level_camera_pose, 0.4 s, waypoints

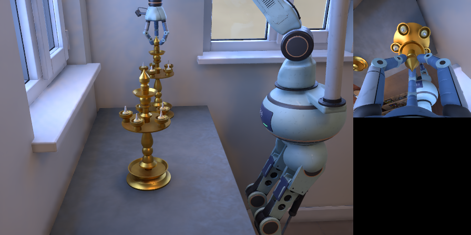R -89 297 1557, 0 100 1, 85 -1 53, 26, tips 0 -21 146, 18 10 146, -18 11 146. Base. Camera 648, 0 39 92, 100 1 0
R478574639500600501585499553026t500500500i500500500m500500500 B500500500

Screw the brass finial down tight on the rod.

R478574639501600501600499500026t500499500i501501500m499501500
